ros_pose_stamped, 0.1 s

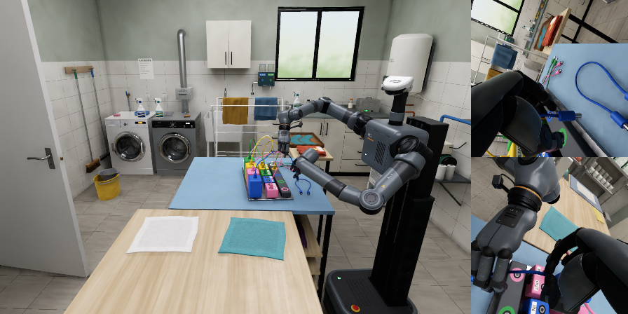R 558 -144 225, 1 0 -100, 29 96 0, 0, tips 18 39 108, 25 54 109, 6 45 63, -14 43 56. L 497 -114 121, 36 -33 -87, 36 91 -19, 33, tips 17 -22 123, 26 -71 125, 6 -72 125, -15 -73 121. Base. Camera 910 1293 736, -5 -94 -34, -100 5 0
right_pose: {position: {x: 0.5578, y: -0.1444, z: 0.2252}, orientation: {x: 0.146, y: 0.989, z: 0.000, w: 0.003}}
right_gripper: {position: 0.0000}
right_thumb: {thumb_x: 0.0182, thumb_y: 0.0389, thumb_z: 0.1080}
right_index: {index_x: 0.0246, index_y: 0.0541, index_z: 0.1090}
right_middle: {middle_x: 0.0056, middle_y: 0.0451, middle_z: 0.0632}
right_ring: {ring_x: -0.0136, ring_y: 0.0433, ring_z: 0.0560}
left_pose: {position: {x: 0.4970, y: -0.1141, z: 0.1210}, orientation: {x: 0.158, y: 0.955, z: -0.137, w: 0.211}}
left_gripper: {position: 0.0331}
left_thumb: {thumb_x: 0.0167, thumb_y: -0.0220, thumb_z: 0.1234}
left_index: {index_x: 0.0257, index_y: -0.0711, index_z: 0.1248}
left_middle: {middle_x: 0.0056, middle_y: -0.0720, middle_z: 0.1247}
left_ring: {ring_x: -0.0149, ring_y: -0.0727, ring_z: 0.1207}
base: {forward: 0.0000, left: 0.0000, turn_left: 0.000}

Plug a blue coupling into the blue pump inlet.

right_pose: {position: {x: 0.5575, y: -0.1444, z: 0.2253}, orientation: {x: 0.146, y: 0.989, z: 0.000, w: 0.002}}
right_thumb: {thumb_x: 0.0183, thumb_y: 0.0450, thumb_z: 0.1049}
right_index: {index_x: 0.0245, index_y: 0.0488, index_z: 0.1060}
right_middle: {middle_x: 0.0056, middle_y: 0.0449, middle_z: 0.0638}
right_ring: {ring_x: -0.0134, ring_y: 0.0434, ring_z: 0.0560}
left_pose: {position: {x: 0.4992, y: -0.1142, z: 0.1198}, orientation: {x: 0.156, y: 0.955, z: -0.136, w: 0.213}}
left_gripper: {position: 0.0277}
left_thumb: {thumb_x: 0.0167, thumb_y: -0.0260, thumb_z: 0.1224}
left_index: {index_x: 0.0257, index_y: -0.0681, index_z: 0.1238}
left_middle: {middle_x: 0.0056, middle_y: -0.0711, middle_z: 0.1237}
left_ring: {ring_x: -0.0151, ring_y: -0.0700, ring_z: 0.1207}
